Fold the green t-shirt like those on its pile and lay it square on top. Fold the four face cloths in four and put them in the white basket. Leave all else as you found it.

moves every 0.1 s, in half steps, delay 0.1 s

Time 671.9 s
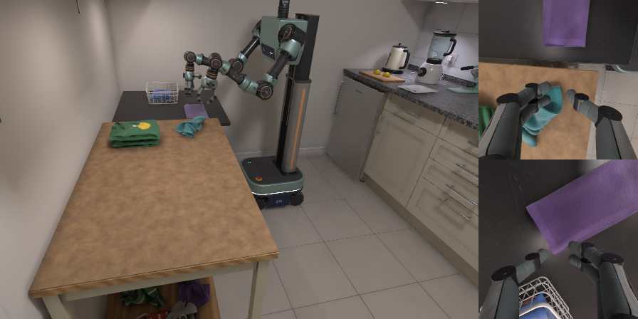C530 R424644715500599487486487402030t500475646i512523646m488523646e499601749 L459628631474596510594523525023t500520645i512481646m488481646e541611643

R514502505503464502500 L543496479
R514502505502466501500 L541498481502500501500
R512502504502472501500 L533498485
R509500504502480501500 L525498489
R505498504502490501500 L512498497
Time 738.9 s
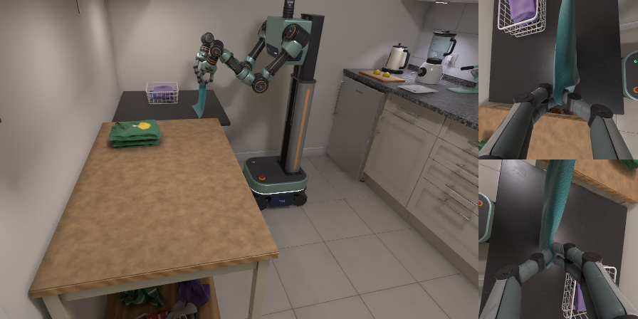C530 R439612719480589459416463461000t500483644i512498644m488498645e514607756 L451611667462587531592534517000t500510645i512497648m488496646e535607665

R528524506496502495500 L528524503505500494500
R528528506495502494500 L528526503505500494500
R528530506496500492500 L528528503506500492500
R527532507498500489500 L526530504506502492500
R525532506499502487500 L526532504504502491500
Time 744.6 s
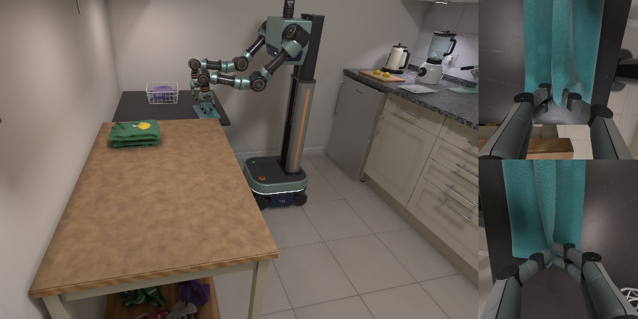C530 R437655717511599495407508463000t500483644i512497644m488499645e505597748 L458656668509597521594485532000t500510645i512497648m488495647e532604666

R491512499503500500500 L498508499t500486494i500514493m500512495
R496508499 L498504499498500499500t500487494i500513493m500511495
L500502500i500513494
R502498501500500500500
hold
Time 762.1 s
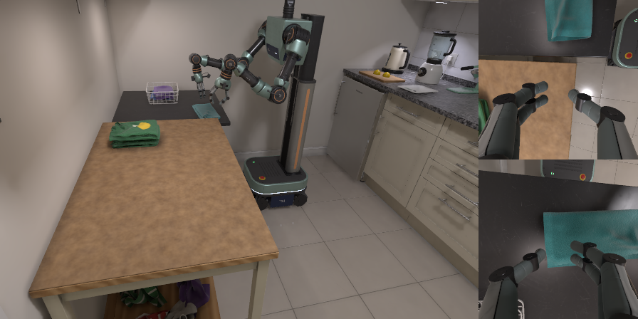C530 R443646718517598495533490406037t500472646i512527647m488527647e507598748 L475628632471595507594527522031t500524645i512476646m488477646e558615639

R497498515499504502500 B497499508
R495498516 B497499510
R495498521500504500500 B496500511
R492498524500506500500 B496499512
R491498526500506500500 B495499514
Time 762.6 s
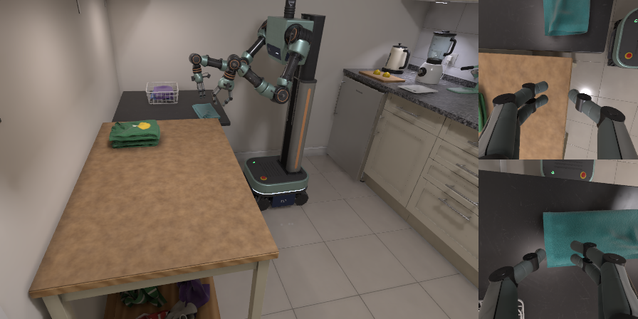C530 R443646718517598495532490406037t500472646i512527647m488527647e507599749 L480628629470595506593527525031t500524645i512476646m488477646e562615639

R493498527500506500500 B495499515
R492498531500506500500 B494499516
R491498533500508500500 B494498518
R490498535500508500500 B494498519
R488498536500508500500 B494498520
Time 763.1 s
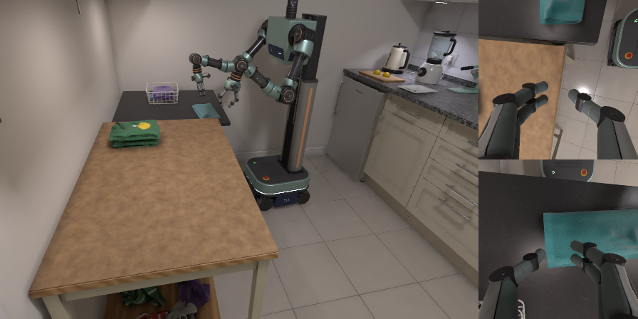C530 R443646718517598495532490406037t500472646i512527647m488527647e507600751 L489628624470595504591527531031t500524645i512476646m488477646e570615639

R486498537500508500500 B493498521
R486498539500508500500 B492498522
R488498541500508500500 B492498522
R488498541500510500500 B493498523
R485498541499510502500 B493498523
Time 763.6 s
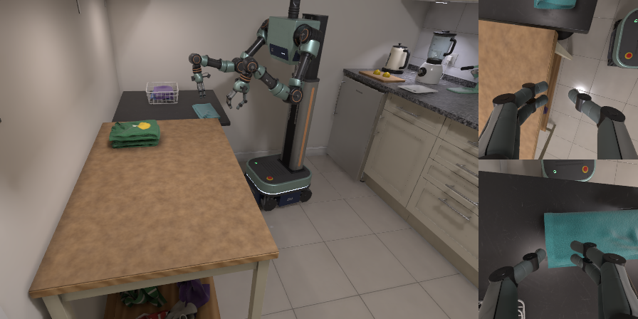C530 R443646718517598495532490406037t500472646i512527647m488527647e505601753 L501628619470595502588527539031t500524645i512476646m488477646e581615640

R484498543500510500500 B492498523
R485498544500510500500 B491498524
R487496542500510500500 B492498524
R487498542500510500500 B492498524
R485500544500510500500 B492498524
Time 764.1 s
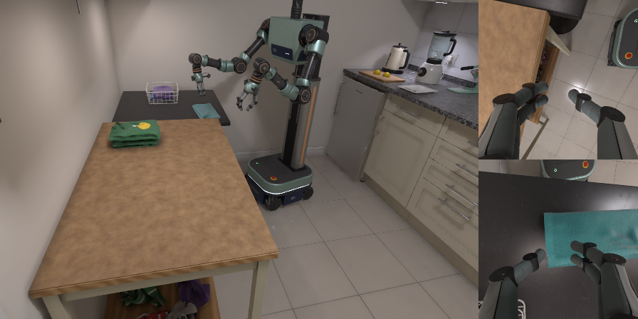C530 R443646718517598495532490406037t500472646i512527647m488527647e504601756 L515628613470595499584527546031t500524645i512476646m488477646e593615642

R487500542500508500500 B492498523
R486498539500508500500 B492498523
R486498539500510500500 B493498523
R489496539500510500500 B493498522
R487498538500508500500 B493498521
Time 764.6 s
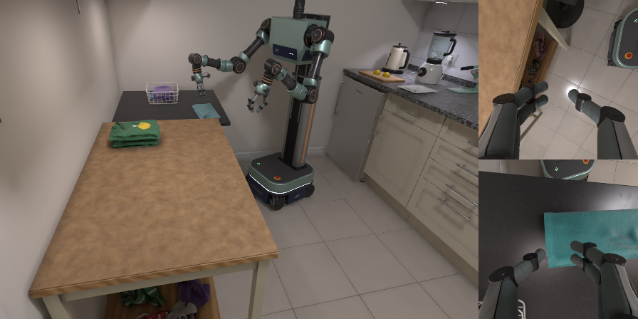C530 R443646718517598495532489406037t500472646i512527647m488527647e502601759 L529628610470595496580527554031t500524645i512476646m488477646e604615645

R488498536500508500500 B493498520
R490498535499508502500 B494498519
R489498532499506502500 B494498519
R490498530500506500500 B494499517
R490498527500506500500 B495499515
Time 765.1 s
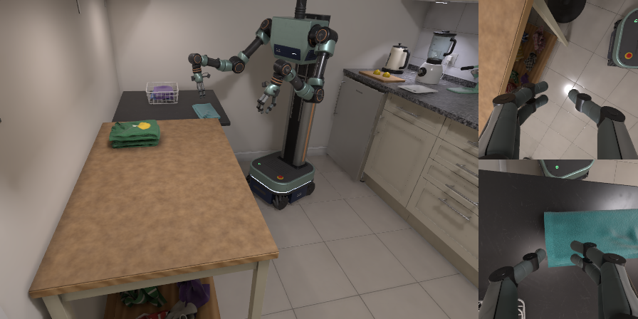C530 R442646718516598494532489406037t500472646i512527647m488527647e500602762 L541628607470595494575527560031t500524645i512476646m488477646e613615648

R492498524500506500500 B495499514
R493498522500506500500 B496499513
R495498521500504500500 B496499511
R494498518500504500500 B497499510
R497498515 B497499508
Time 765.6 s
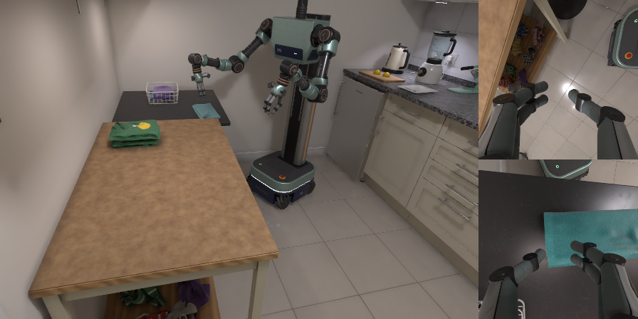C530 R443646718517598494532489406037t500472646i512527647m488527647e499601764 L549628606471595493572527563031t500524645i512476646m488477646e619615651

R499498512500502500500 B498499506
R499498509500502500500 B498500505
hold
R500498503 L503498500
hold
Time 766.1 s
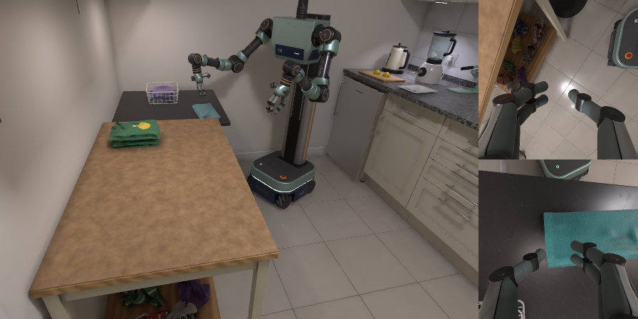C530 R443646718517598494532489406037t500472646i512527647m488527647e499601765 L552628606471595492571527565031t500524645i512476646m488477646e622615652

hold
hold
hold
R503504502498500503500
R504512505496500505500
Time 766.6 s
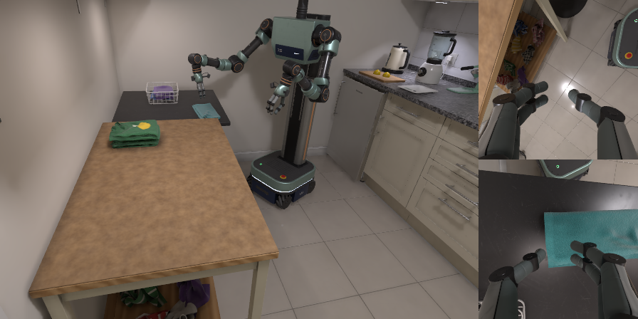C530 R443646719516598494532489406037t500472646i512527647m488527647e499601765 L552628606471595492571527565031t500524645i512476646m488477646e622615652

R502522507496502509500
R502530507495502511500
R504532505493502512500
R504532505493502512500
R503530502494502508500
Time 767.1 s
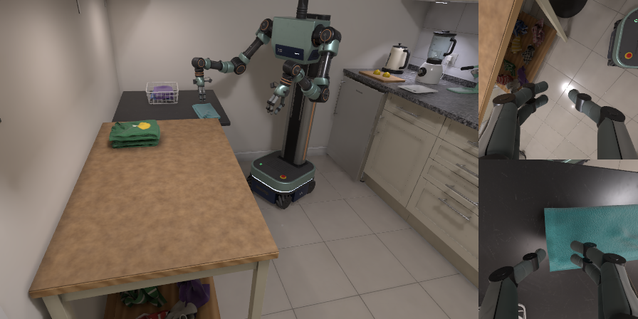C530 R443654720507599489532487406037t500472646i512527647m488527647e503605771 L552628606471595492571527565031t500524645i512476646m488477646e622615652

R502530501
R502526501
R502518501
hold
hold
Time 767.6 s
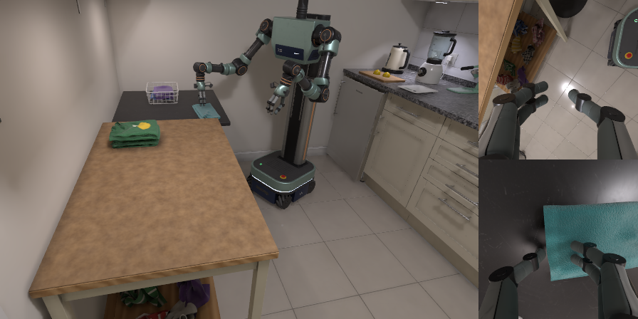C530 R443661720505599487532486406037t500472646i512527647m488527647e506607772 L552628606471595492571527565031t500524645i512476646m488477646e622615652

hold
R503500500
R503502500
R503504500
R500504500
R500504500
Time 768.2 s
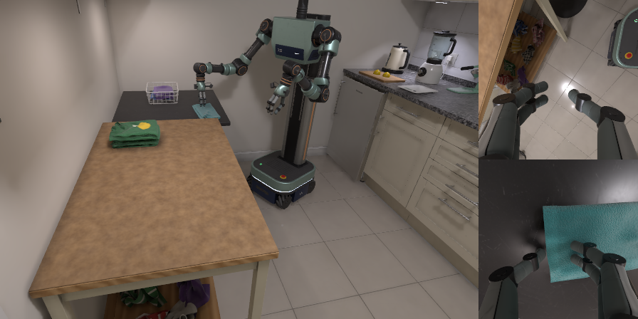C530 R443662720505599487532486406037t500472646i512527647m488527647e506607772 L552628606471595492571527565031t500524645i512476646m488477646e622615652

R503504500
Rt500499500
R502504501500500500500
hold
Rm500501500
Ri500501500
Rt500499501
R503504500497500500500t500504501i500495500m500495500
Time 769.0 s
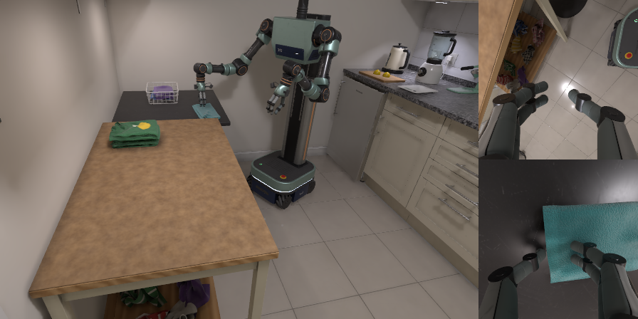C530 R443662720504599488532487406037t500472645i512527647m488527647e506607772 L552628606471595492571527565031t500524645i512476646m488477646e622615652

R501504498494500498500
R501506498492500497500t500505500
R504506498491500496500t500506500i500495500m500495500
R504506498490500497500i500495500m500495500
R504504498490500497500t500505500i500495500m500495500
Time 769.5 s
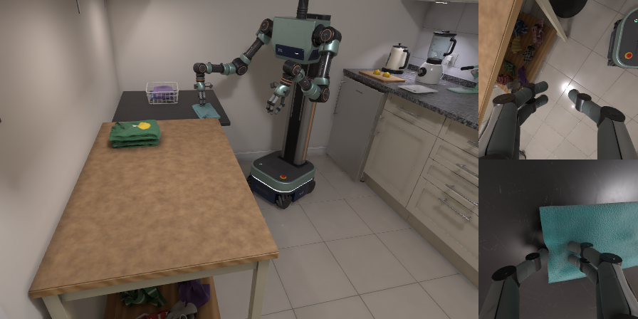C530 R443662719506598483531482407027t500477645i512522647m488522647e506607773 L552628606471595492571527565031t500524645i512476646m488477646e622615652

R504504498491500496500t500504500i500494500m500495500
R504504498491500496500t500504500i500494500m500495500
R504504498490500497500t500504501i500494500m500494500
R504504498490500497500t500504501i500494500m500494500
R504504498492500497500t500503501i500494500m500494500
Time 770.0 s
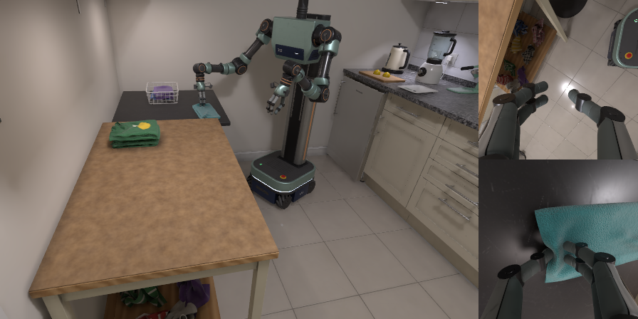C530 R443662718508596475531473409013t500485645i512515647m488515647e505607776 L552628606471595492571527565031t500524645i512476646m488477646e622615652

Rt500504500i500493499m500494499
Rt500505500i500493499m500493499
Ri500492499m500493499
Rt500499500m500493499
Rt500499500i500496499m500492499
Rt500507497i500492496m500492496
Rt500518492i500485493m500485493
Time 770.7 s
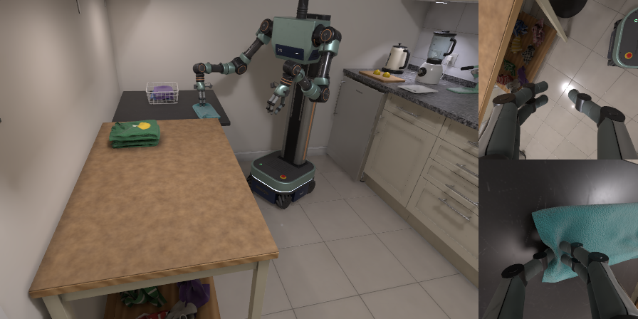C530 R443662718509596472531471409006t500486646i512510648m488510648e505606777 L552628606471595492571527565031t500524645i512476646m488477646e622615652

Rt500528485i500478488m500479488
Rt500529484i500477488m500478488
hold
hold
R504492501
R503482500502502501500
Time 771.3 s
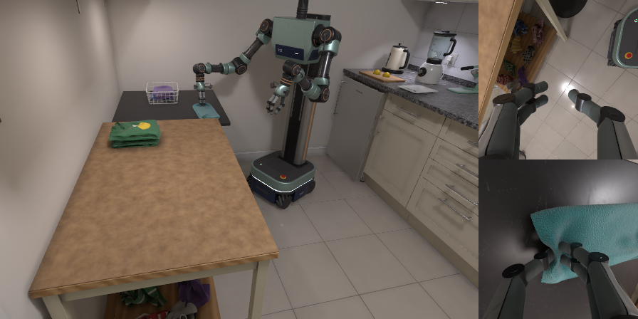C530 R443662718509596472531471409003t500488645i512508647m488509647e505606777 L552628606471595492571527565031t500524645i512476646m488477646e622615652

R502470497503502502500
R506460492505500504500
R507456488505500504500
R507458483505502504500
R508460479505502506500
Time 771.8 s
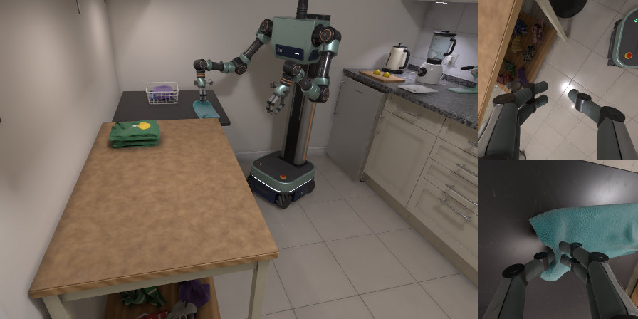C530 R444654716507597475531474408003t500488645i512508647m488509647e505606777 L552628606471595492571527565031t500524645i512476646m488477646e622615652

R510464475506500505500
R513468472506500505500
R514468468506500505500
R515472466506500505500
R513478465508500506500
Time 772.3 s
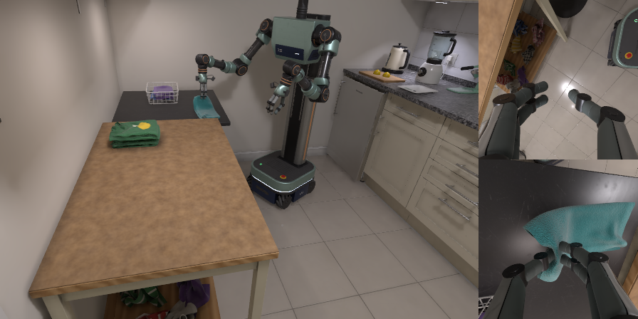C530 R446645709502598481531481407002t500488645i512508647m488508647e506607768 L552628606471595492571527565031t500524645i512476646m488477646e622615652

R514480463508500506500
R516482462508500503500
R514486463508500503500
R514488463508500503500
R512492469505500504500
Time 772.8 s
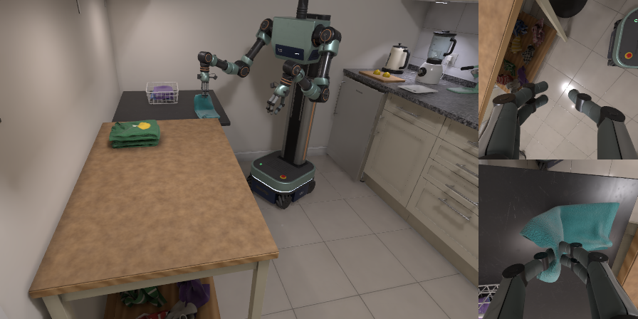C530 R450640699498599488532490406002t500488645i512508647m488508647e509607755 L552628606471595492571527565031t500524645i512476646m488477646e622615652

R509494477
R505496489502500501500
hold
hold
hold
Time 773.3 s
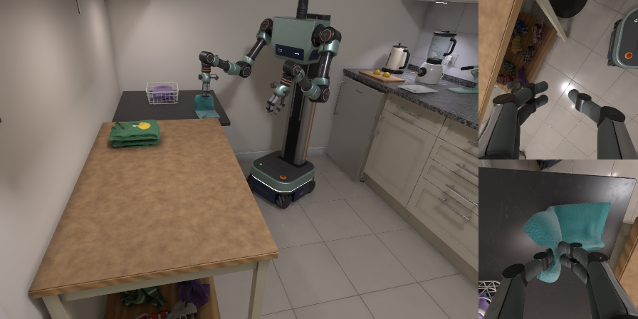C530 R451639694496600491532493405002t500488645i512508647m488508647e511606748 L552628606471595492571527565031t500524645i512476646m488477646e622615652

hold
hold
R500500503
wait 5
R503498492502500501500
R507498483505500504500
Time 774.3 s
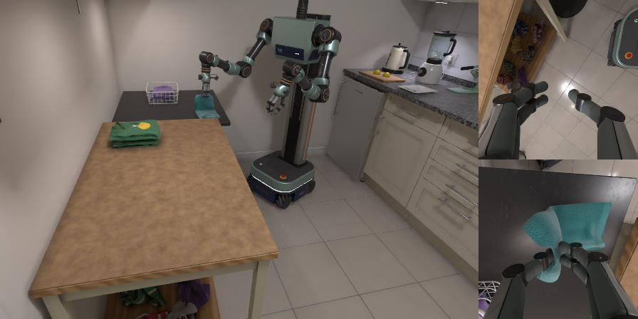C530 R451639694496600491532493405002t500488645i512508647m488508647e511606749 L552628606471595492571527565031t500524645i512476646m488477646e622615652

R511500471509500504500
R513504465512500504500
R514506463512500504500
R514508463512500507500
R513512465512500507500
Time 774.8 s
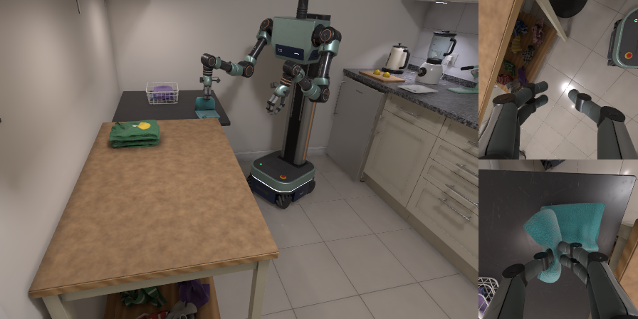C530 R454641685493600501532503405002t500488645i512507647m488508646e515604738 L552628606471595492571527565031t500524645i512476646m488477646e622615652

R514516468511500505500
R512520469509500504500
R510524473510500503500
R509526474508500503500
R509530477508500503500
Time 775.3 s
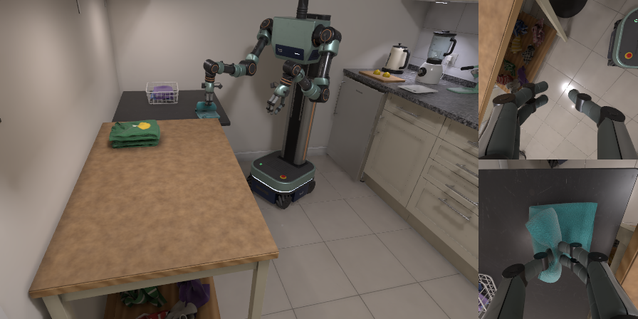C530 R457647676489599512532515406002t500488645i512507647m488508646e518599728 L552628606471595492571527565031t500524645i512476646m488477646e622615652

R510530480
R509530481
R507524488
R505518494
hold
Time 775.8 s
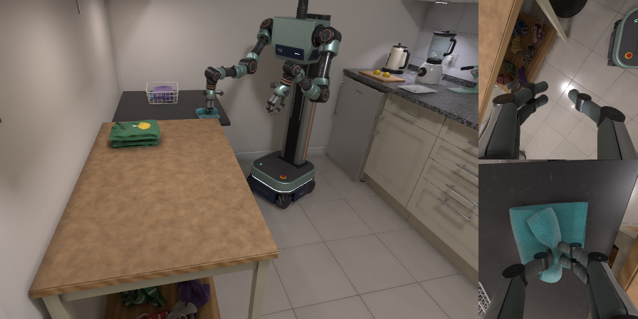C530 R459655671488598514531517407002t500488645i512507647m488508646e519595723 L552628606471595492571527565031t500524645i512476646m488477646e622615652

R502500501
hold
hold
R503502500
R505504496498500499500
R505506494
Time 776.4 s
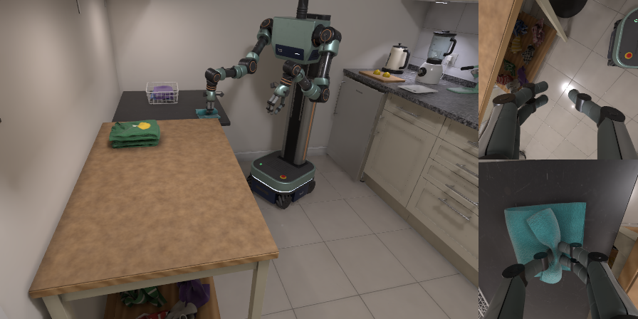C530 R459656671488598514531517407002t500488645i512507647m488508646e518595723 L552628606471595492571527565031t500524645i512476646m488477646e622615652

R504506495498500499500
R504502498
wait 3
Rt500525486i500482490m500482491
Rt500511494i500495496m500495496
Rt500495499i500509500m500509500
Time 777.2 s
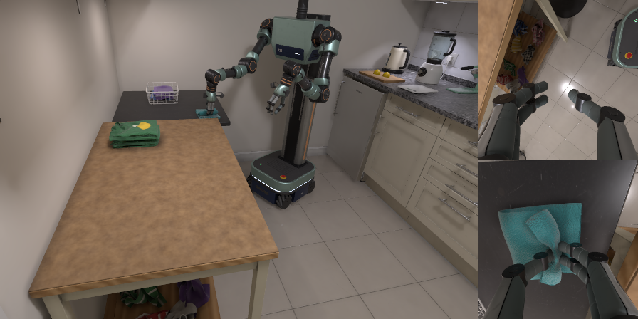C530 R460658669489599513531516406002t500488645i512507646m488508646e518594722 L552628606471595492571527565031t500524645i512476646m488477646e622615652

Rt500489500i500514500m500514500
Rt500488501i500515501m500514501
Rt500489501
R500498503t500496500i500504500m500504500
Rt500500499m500501500
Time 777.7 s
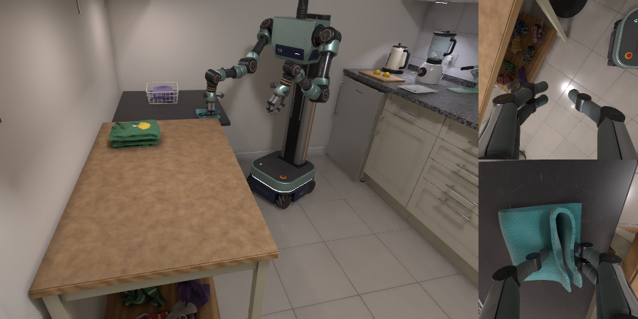C530 R460658669489599513531516406030t500476646i512523647m488523647e518594722 L552628606471595492571527565031t500524645i512476646m488477646e622615652

Rt500502500i500499500m500499500
hold
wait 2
R502498501497500500500
R502498501494500498500
R503496500490500497500
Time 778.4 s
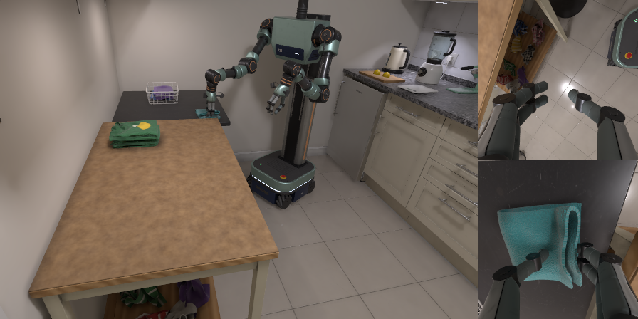C530 R460658669489599512531515406028t500477646i512522647m488522647e518595723 L552628606471595492571527565031t500524645i512476646m488477646e622615652

R502494497488500496500
R502496497488500496500
R504496495486500495500
R504496495486500495500
R502496497486500495500
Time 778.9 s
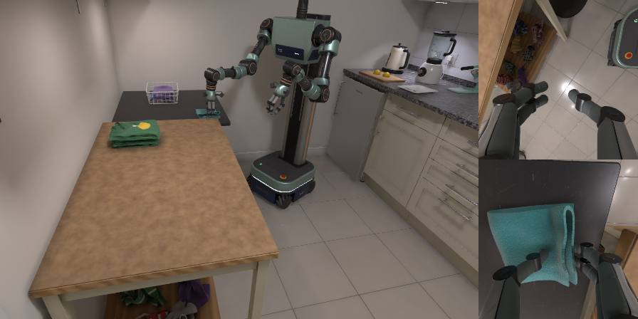C530 R461657667493600500532503405028t500477646i512522647m488522647e519598726 L552628606471595492571527565031t500524645i512476646m488477646e622615652

R503496500490500497500
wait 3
R502498501
hold
R501498498498500499500
R504498495497500498500
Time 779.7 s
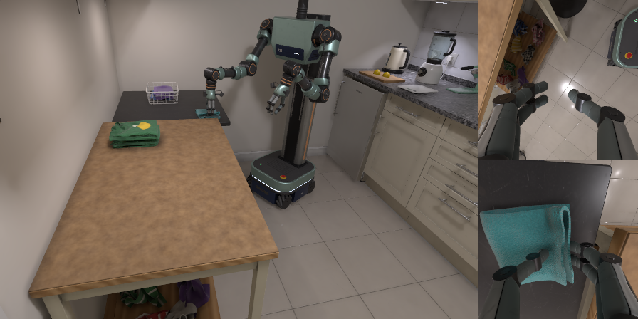C530 R461657667494600495532497405028t500477646i512522647m488522647e519599728 L552628606471595492571527565031t500524645i512476646m488477646e622615652

R504496491494500495500
R507494488489498495500
R506490485489498495500
R506488485490500493500
R505484486490500493500
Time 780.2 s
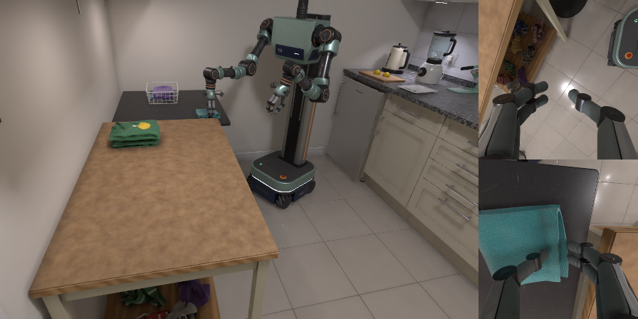C530 R462656663499599488532489406028t500477646i512522647m488522647e518599728 L552628606471595492571527565031t500524645i512476646m488477646e622615652

R504482495491500496500
R502478501492500497500
R502478504
R500478503
R500484503
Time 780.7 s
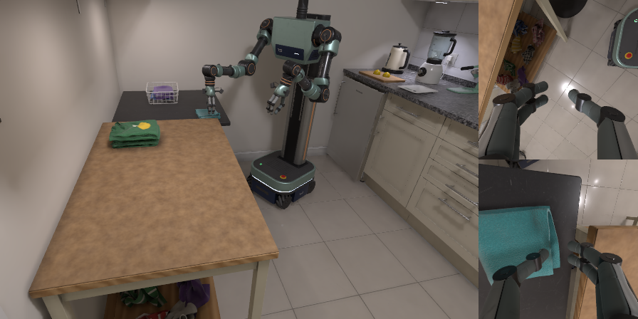C530 R463651661503598481532481407028t500477646i512522647m488522647e517599729 L552628606471595492571527565031t500524645i512476646m488477646e622615652

R500486503498500499500
hold
hold
hold
R497496515t500493500i500507500m500507500
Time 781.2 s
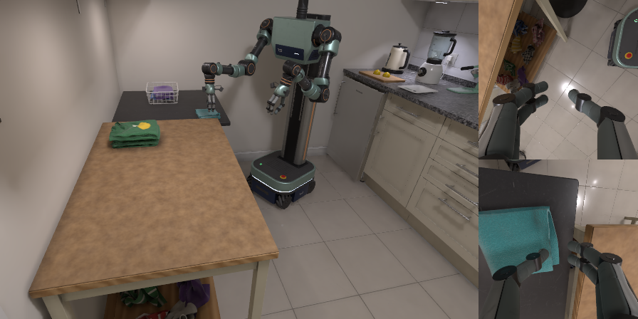C530 R463649661503598481531481407028t500477646i512522647m488522647e517599729 L552628606471595492571527565031t500524645i512476646m488477646e622615652

R492492529501500498500
R487492545
R483494557502498497500
R482496561
R481498563501500498500
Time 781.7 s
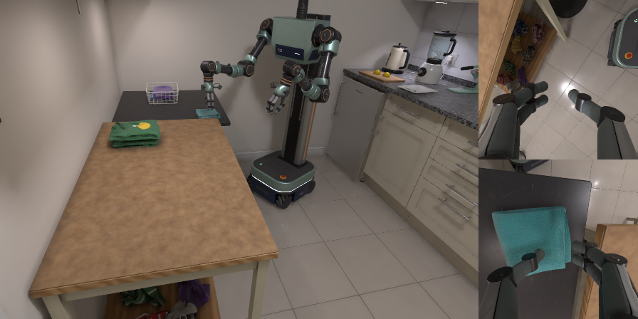C530 R460648670505598482532481407041t500470646i512529647m488529647e515602735 L552628606471595492571527565031t500524645i512476646m488477646e622615652

R481504560
R483508557
R486508547
R490508535
R495504516
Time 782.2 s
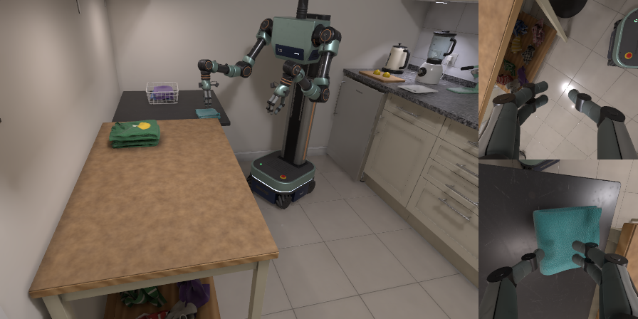C530 R455649686506598482532481407042t500470646i512529647m488529647e512606747 L552628606471595492571527565031t500524645i512476646m488477646e622615652

hold
hold
hold
hold
R500504503
R500512503
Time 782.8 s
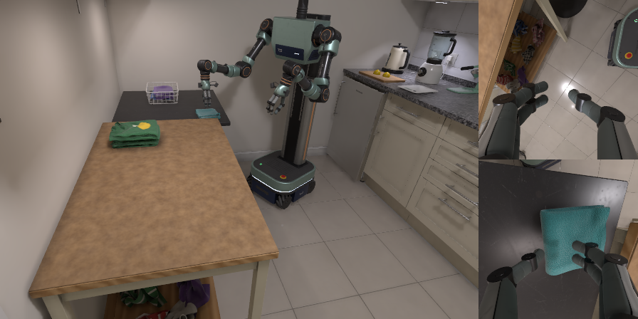C530 R454650688506598482532481407042t500470646i512529647m488529647e511606748 L552628606471595492571527565031t500524645i512476646m488477646e622615652

R501520506
R501526506498500499500
R502528504
R502528504
R502522501500500500500
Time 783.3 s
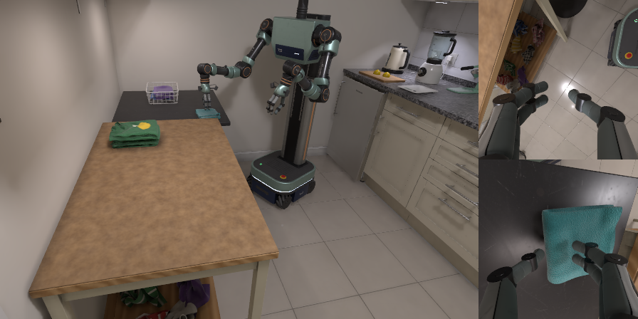C530 R454656688506598482531481407042t500470646i512529647m488529647e512607749 L552628606471595492571527565031t500524645i512476646m488477646e622615652

R502516501
hold
hold
hold
R502500501
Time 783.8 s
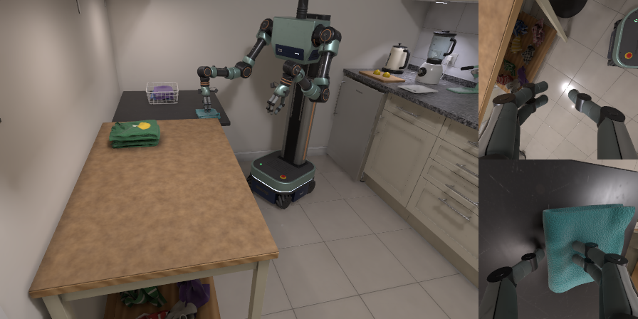C530 R454660688506598482531481407042t500470646i512529647m488529647e512607749 L552628606471595492571527565031t500524645i512476646m488477646e622615652

R502502501
R502504501
hold
R503502500
hold
R502502501
